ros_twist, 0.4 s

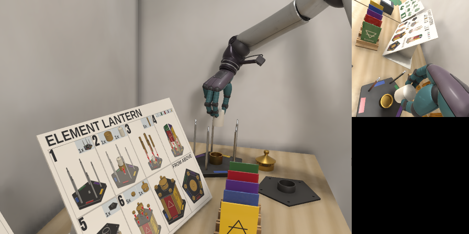R 512 -236 992, 0 0 -100, 54 84 0, 29, tips 16 23 124, 24 68 125, 6 67 125, -10 42 56, -22 42 50. Base. Camera 432 821 1255, 20 -94 -26, -98 -21 3

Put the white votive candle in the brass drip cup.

twist: {linear: {x: 0.000, y: -0.001, z: -0.171}, angular: {x: 0.00, y: 0.00, z: 0.00}}
gripper: {position: 0.014}
thumb: {thumb_x: 0.000, thumb_y: 0.000, thumb_z: 0.000}
index: {index_x: 0.000, index_y: 0.000, index_z: 0.000}
middle: {middle_x: 0.000, middle_y: 0.000, middle_z: 0.000}
ring: {ring_x: 0.000, ring_y: 0.000, ring_z: 0.000}
little: {little_x: 0.000, little_y: 0.000, little_z: 0.000}
cmd_vel: {linear: {x: 0.000, y: 0.000}, angular: {z: 0.000}}
